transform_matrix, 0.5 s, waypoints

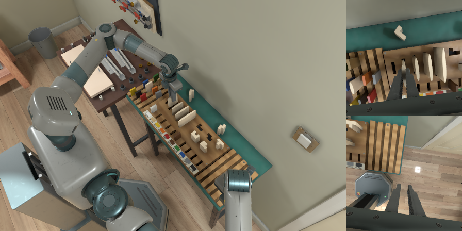R 407 -433 168, 0 0 -100, -1 -100 0, 21. L 575 152 76, 0 0 -100, -1 -100 0, 10. Base. Camera 144 -550 1200, 28 46 -84, 80 -60 -6
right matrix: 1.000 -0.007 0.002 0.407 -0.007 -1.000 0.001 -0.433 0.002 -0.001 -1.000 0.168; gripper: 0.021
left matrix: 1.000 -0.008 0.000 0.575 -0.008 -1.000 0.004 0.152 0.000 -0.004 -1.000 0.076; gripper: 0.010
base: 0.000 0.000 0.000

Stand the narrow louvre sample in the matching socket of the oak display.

right matrix: 1.000 -0.007 0.001 0.407 -0.007 -1.000 0.001 -0.433 0.001 -0.001 -1.000 0.167
left matrix: 1.000 -0.007 0.000 0.575 -0.007 -1.000 0.004 0.153 0.000 -0.004 -1.000 0.067; gripper: 0.000
